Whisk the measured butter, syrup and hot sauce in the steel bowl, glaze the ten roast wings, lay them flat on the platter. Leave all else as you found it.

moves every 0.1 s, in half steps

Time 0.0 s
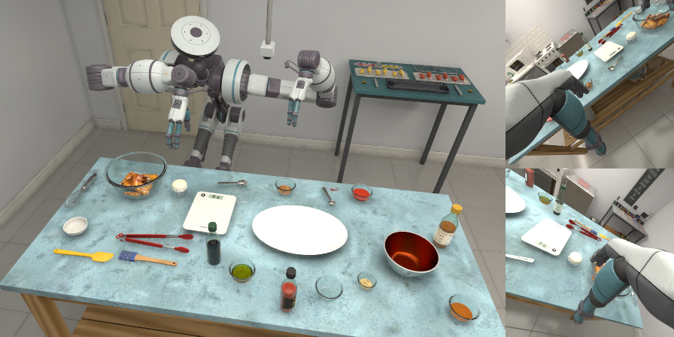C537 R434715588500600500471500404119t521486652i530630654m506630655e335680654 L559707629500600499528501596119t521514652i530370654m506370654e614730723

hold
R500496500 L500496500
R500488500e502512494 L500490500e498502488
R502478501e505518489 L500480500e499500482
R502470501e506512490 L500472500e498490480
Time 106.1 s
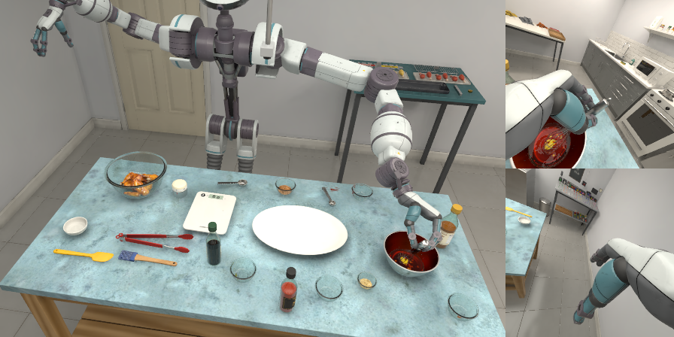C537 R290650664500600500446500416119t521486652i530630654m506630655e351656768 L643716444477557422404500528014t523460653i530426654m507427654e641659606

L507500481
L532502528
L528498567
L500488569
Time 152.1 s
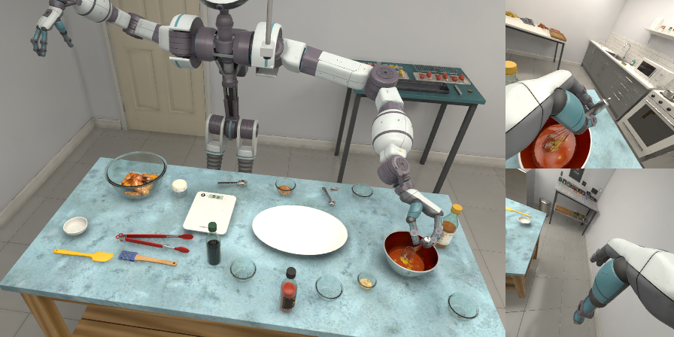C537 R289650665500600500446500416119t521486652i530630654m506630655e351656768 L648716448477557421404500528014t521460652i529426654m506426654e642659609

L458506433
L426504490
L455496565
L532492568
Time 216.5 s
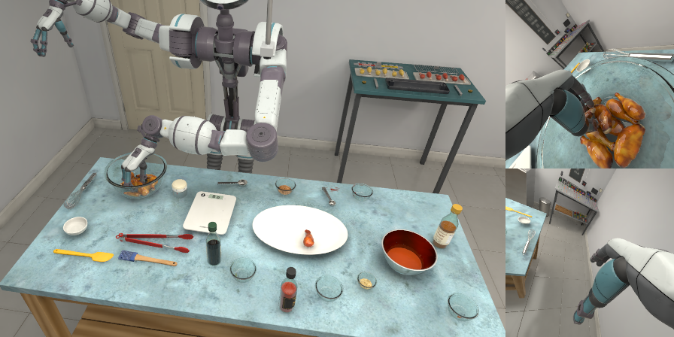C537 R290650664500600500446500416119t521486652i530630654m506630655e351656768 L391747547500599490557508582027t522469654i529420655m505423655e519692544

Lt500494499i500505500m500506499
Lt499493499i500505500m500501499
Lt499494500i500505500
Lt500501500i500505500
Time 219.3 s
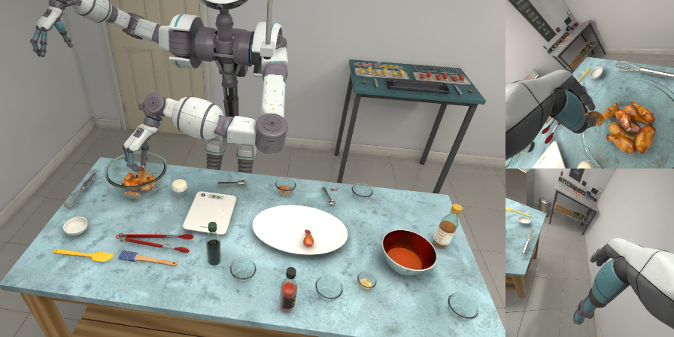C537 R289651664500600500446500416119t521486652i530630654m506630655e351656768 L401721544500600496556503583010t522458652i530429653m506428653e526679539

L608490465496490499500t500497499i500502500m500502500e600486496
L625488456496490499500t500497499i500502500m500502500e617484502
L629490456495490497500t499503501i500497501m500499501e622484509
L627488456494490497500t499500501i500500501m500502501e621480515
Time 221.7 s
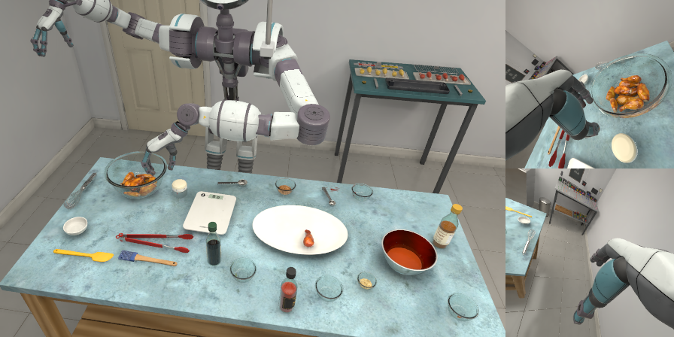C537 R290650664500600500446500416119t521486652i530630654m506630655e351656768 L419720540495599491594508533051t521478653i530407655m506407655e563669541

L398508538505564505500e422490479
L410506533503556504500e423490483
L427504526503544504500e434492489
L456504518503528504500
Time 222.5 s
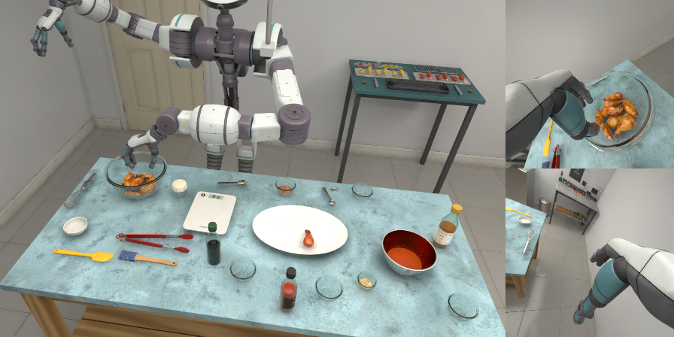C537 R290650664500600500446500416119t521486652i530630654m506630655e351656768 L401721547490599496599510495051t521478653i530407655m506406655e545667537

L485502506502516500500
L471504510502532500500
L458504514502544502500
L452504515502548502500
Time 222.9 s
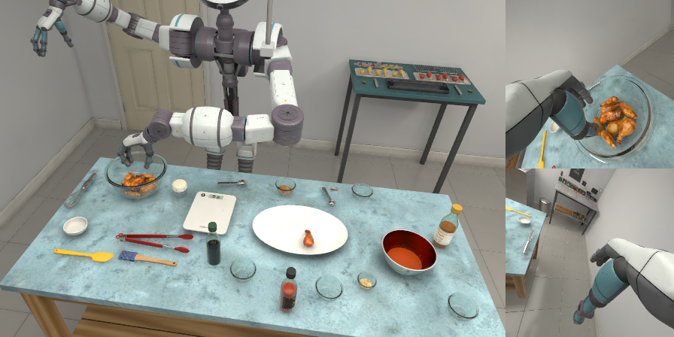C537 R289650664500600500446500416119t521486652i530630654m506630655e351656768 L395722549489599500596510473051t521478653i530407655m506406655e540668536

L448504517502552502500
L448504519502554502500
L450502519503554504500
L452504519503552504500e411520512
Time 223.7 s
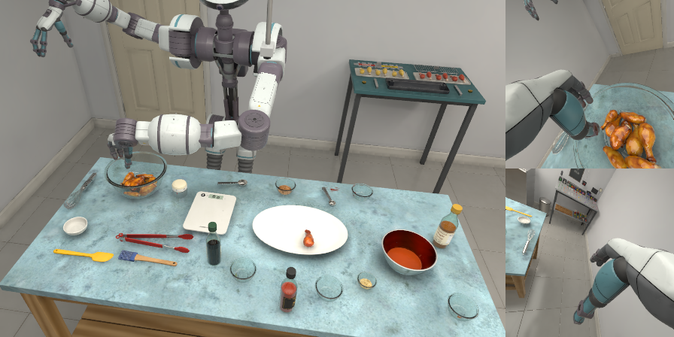C537 R289651664500600500446500416119t521486652i530630654m506630655e351656768 L379723555489599508566513426051t521478653i530407655m506406655e510676540

hold
hold
hold
hold
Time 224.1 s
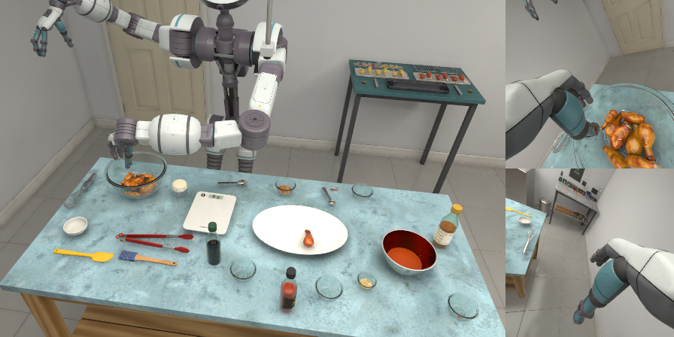C537 R290650664500600500446500416119t521486652i530630654m506630655e351656768 L380723555489599508566513426051t521478653i530407655m506406655e510676540

hold
L498502498
hold
hold
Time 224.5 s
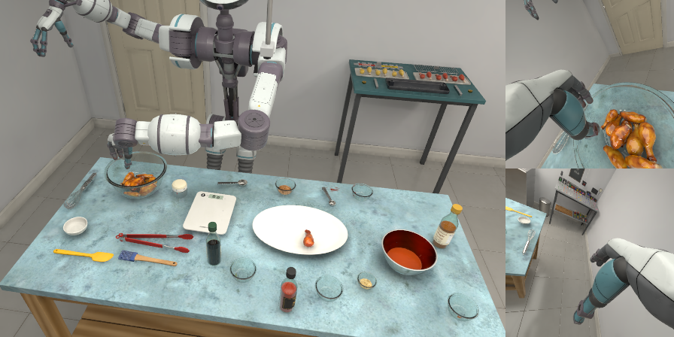C537 R290650664500600500446500416119t521486652i530630654m506630655e351656768 L379723555489599508566513426051t521478653i530407655m506406655e510676540

hold
L521520491501500508500
L544542484502498516500
L559564478503498520500
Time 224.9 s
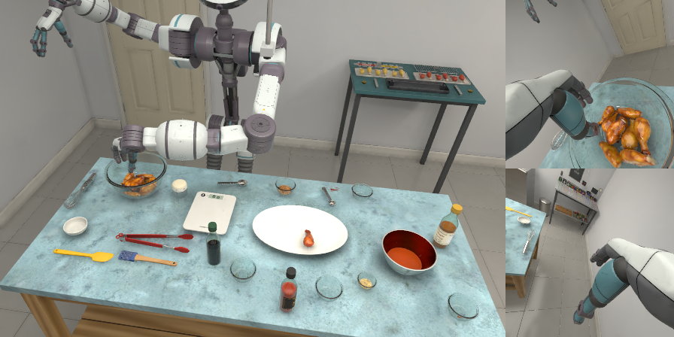C537 R289651664500600500446500416119t521486652i530630654m506630655e351656768 L384729553483598509566518427051t521478653i530406655m506406655e516680540

L556566480503498520500e579566517
L533572487502498514500e547556520
L506574499501498508500e515546518
L487564506e490534516
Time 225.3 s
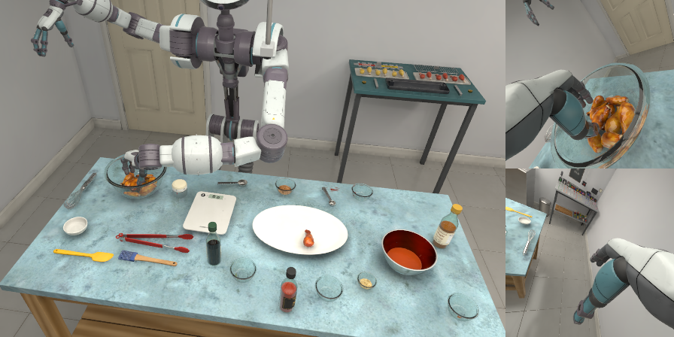C537 R290650664500600500446500416119t521486652i530630654m506630655e351656768 L389743551474596510565525428051t521478653i530406655m506406655e527692544

L485552506e486524512
L488534504e487514508
L494526503
hold
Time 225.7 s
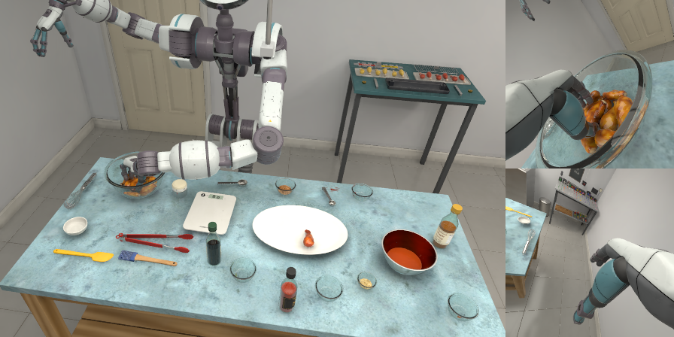C537 R289650664500600500446500416119t521486652i530630654m506630655e351656768 L387749552474596510565525428050t521477653i530406655m506406655e524696546

L500504500500500500500
hold
Lt501502501
hold
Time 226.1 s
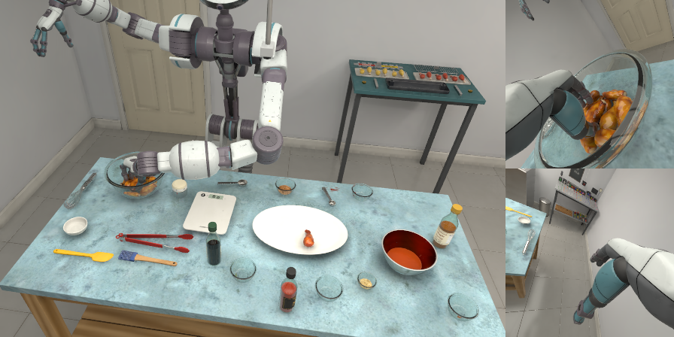C537 R289650664500600500446500416119t521486652i530630654m506630655e351656768 L387750552474596510564524428051t520477653i530406655m506406655e524696546

hold
Lt502501500
hold
L500504500
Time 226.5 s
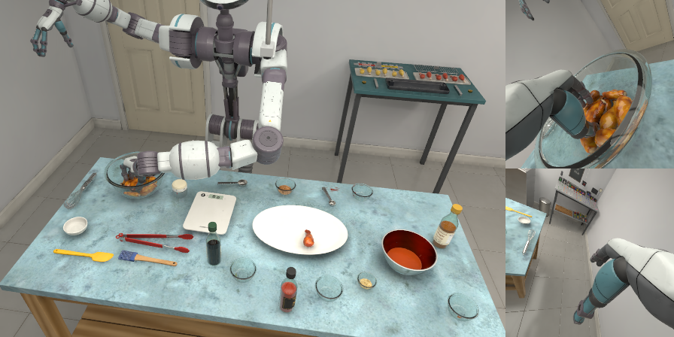C537 R289650664500600500446500416119t521486652i530630654m506630655e351656768 L387749552474596510564524428051t521477654i530406655m506406655e524696546

L498512500t502502500
L500516502502498502500
L509512505505496503500
L515506504505494505500t502503500
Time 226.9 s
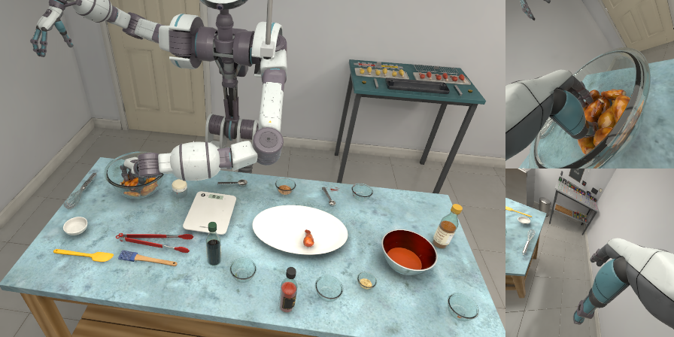C537 R289651664500600500446500416119t521486652i530630654m506630655e351656768 L387751553473596511565526429050t521477653i530406655m506406655e524698547

L517504504505492505500
L515504504505494505500t502504500
hold
hold
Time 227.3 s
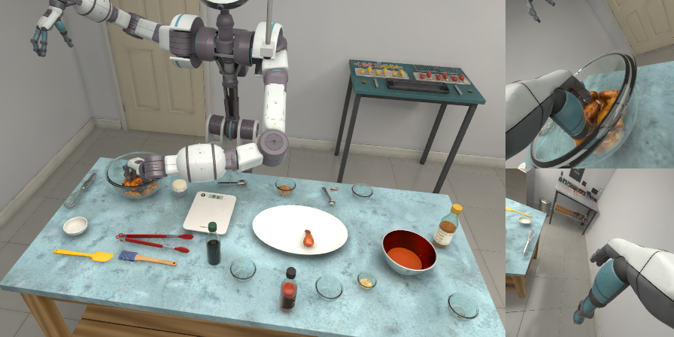C537 R290650664500600500446500416119t521486652i530630654m506630655e351656768 L389751553470595512567530431053t522479653i530406655m506406655e529700548

hold
hold
Lt501500500
hold
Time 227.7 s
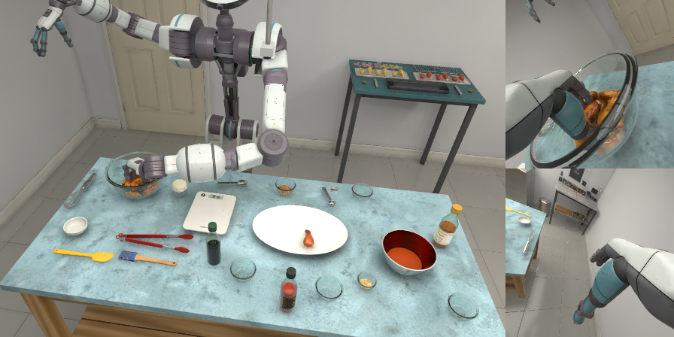C537 R289650664500600500446500416119t521486652i530630654m506630655e351656768 L389751553470595512567530432054t522480653i530406655m506406655e529701548

Lt500498500i500503500
Lt499495500i500506500
Lt499495500i500506500
Lt500495500i500506500
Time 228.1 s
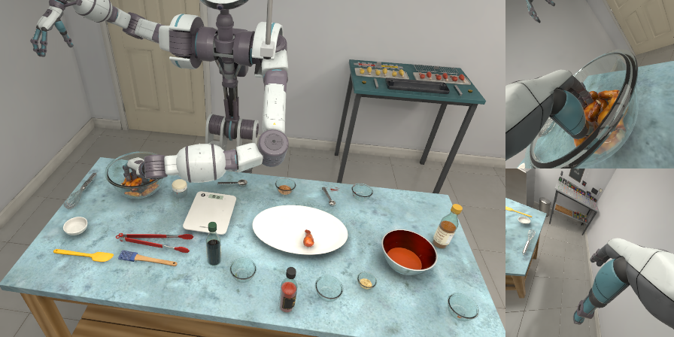C537 R289650664500600500446500416119t521486652i530630654m506630655e351656768 L389751553470595512567530432046t521476653i530412655m506406655e529701548

Lt500496500i500506500
Lt500496500i500506500
Lt500501500i500506500
Lt500499500i500502500
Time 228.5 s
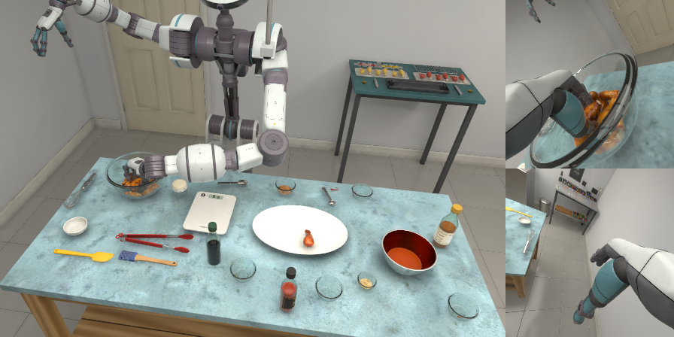C537 R290650664500600500446500416119t521486652i530630654m506630655e351656768 L389751553470595512567530432042t521474653i530418655m506406655e529701548

Lt500495499i500504498m500502499
Lt501491498i500504498m500503499
Lt501491498i500505498
L500498500t500494499
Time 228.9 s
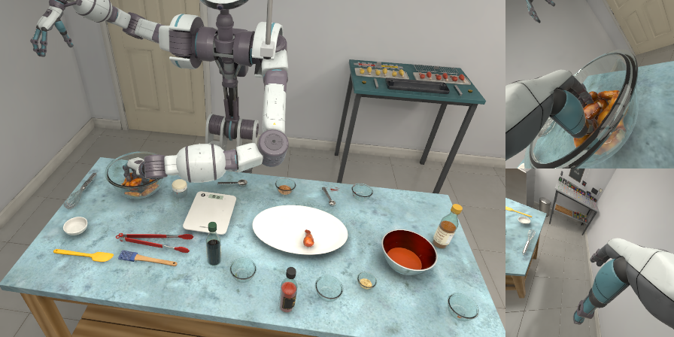C537 R289650664500600500446500416119t521486652i530630654m506630655e351656768 L389751553470595512567530432036t522470652i530420654m506407654e529701548

L500496500i499505500m500503500
L502490498t500494499i499505499
L502484498i500506499m500502500
L504464497t501493499i500506498m500502499
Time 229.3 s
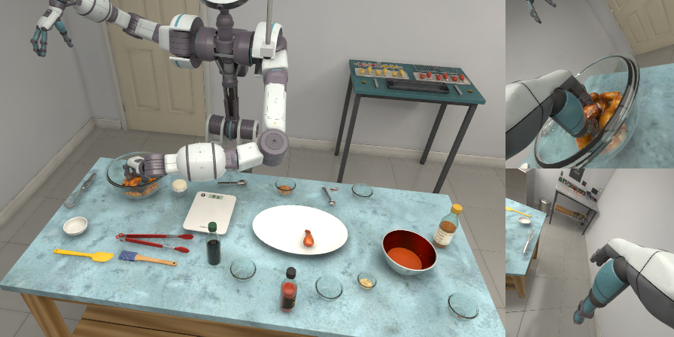C537 R289650664500600500446500416119t521486652i530630654m506630655e351656768 L390749553470595512567530432033t521469652i530421654m506410654e530700548

L506446499497500496500m500502500e507462481
L509420495497500490500e502436469
L506406497494500483500i500506499e487416463
L482404501493502479500t502493499m500501500e455408466
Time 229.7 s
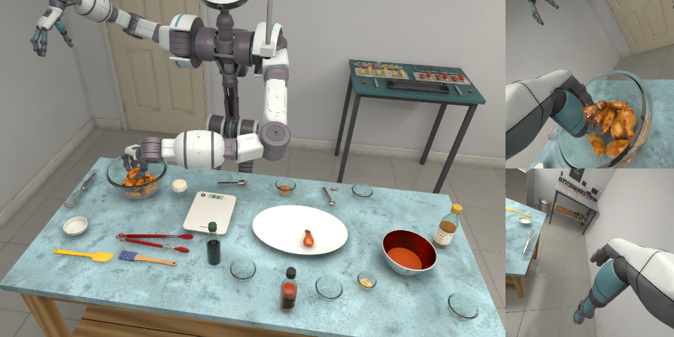C537 R290650664500600500446500416119t521486652i530630654m506630655e351656768 L391733552478597508569522431032t521469653i530421654m506412654e530689542

L455414508490502475500t502492499
L439438511493502479500
L439464511494502485500
L463486507497500492500i499508498m500501500
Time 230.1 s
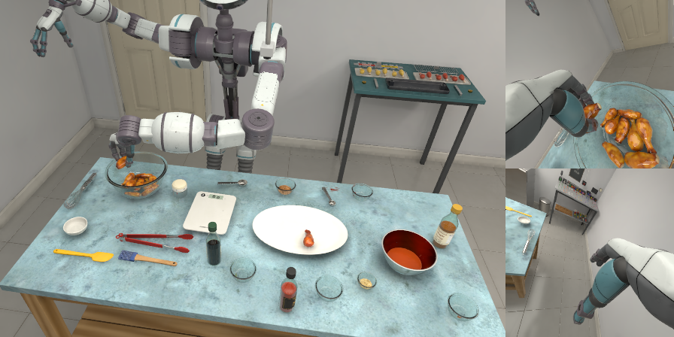C537 R289651664500600500446500416119t521486652i530630654m506630655e351656768 L380722554491599504570510429031t521468653i530421654m506413654e514674539

L486492502
hold
hold
hold
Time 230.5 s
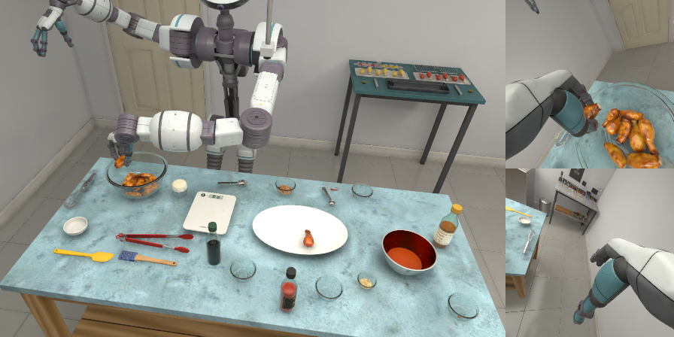C537 R290650664500600500446500416119t521486652i530630654m506630655e351656768 L380721554491599504570509429031t521469653i530422654m506413654e512673539

hold
hold
L498500502
hold
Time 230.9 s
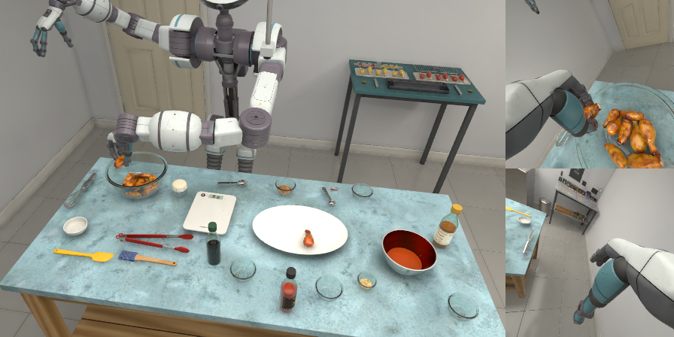C537 R289650664500600500446500416119t521486652i530630654m506630655e351656768 L380721554491599504570509429031t521469653i530422654m506413654e512673539

L500500500
hold
hold
hold
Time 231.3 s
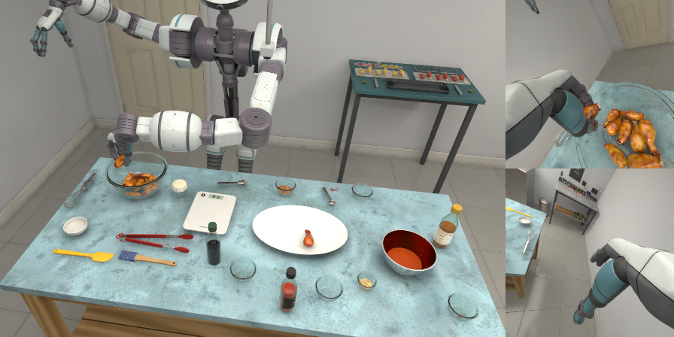C537 R289650664500600500446500416119t521486652i530630654m506630655e351656768 L380721554491599504570509429031t521469653i530422654m506413654e511673539

L531500490500492498500e535492493
L566500479500484498500e577490487
L602500463498476500500e621490487
L622502461500472500500e640494492
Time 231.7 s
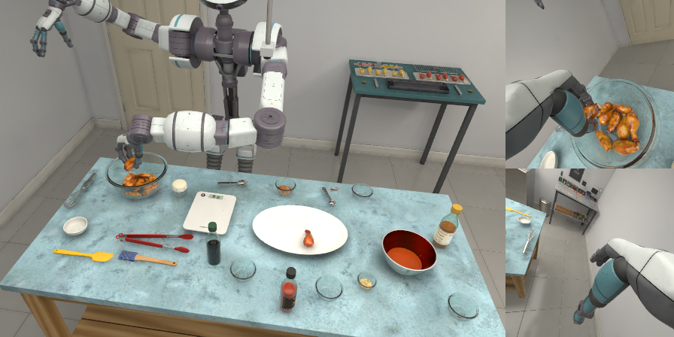C537 R289651664500600500446500416119t521486652i530630654m506630655e351656768 L393722549491600501578508438031t521469653i530422654m506413654e524672537

L631502455500468500500e652490501
L631502455500468500500e651488509
L627502456500468500500e646486520
L627502458500468498500e641486529
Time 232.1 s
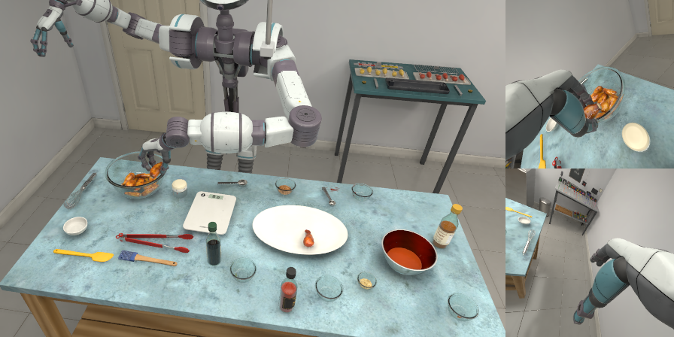C537 R290650664500600500446500416119t521486652i530630654m506630655e351656768 L420722540490600499590508457031t521469653i530422654m506413654e555669539

L627500456498468498500e636484535
L629502458498468498500e633484542
L629502456500468500500e628484549
L627500456500468498500e621482556
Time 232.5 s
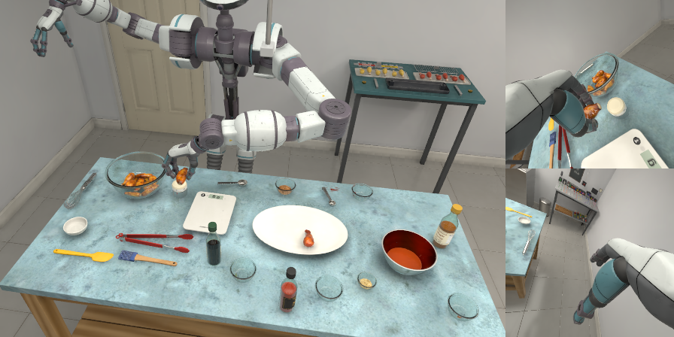C537 R290650664500600500446500416119t521486652i530630654m506630655e351656768 L446722531491599496597508479031t521469653i530422654m506413654e582666547

L627500454500468498500e614482561
L625502456500468498500e608480566
L627502456500468498500e603480570
L627502456498468498500e595480574
